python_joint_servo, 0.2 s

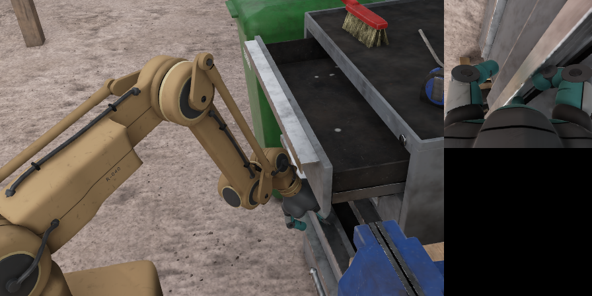R joints 47 79 154 -22 68 48, 442 -552 80, 0 -51 -86, 0 -86 51, 56, tips 0 -44 120, 30 17 96, -31 18 97. Torso joints 14. Camera -410 -277 912, 82 -6 -57, -13 -99 -9
arm.servo_j([0.820, 1.375, 2.689, -0.387, 1.190, 0.831])
arm.gripper.move(0.056)
arm.move_thumb(0.000, -0.044, 0.120)
arm.move_index(0.030, 0.017, 0.096)
arm.move_middle(-0.031, 0.018, 0.097)
torso.move(0.014)

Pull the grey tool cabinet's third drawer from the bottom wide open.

arm.servo_j([0.773, 1.421, 2.576, -0.370, 1.231, 0.868])
arm.move_index(0.030, 0.018, 0.097)
arm.move_middle(-0.030, 0.018, 0.097)
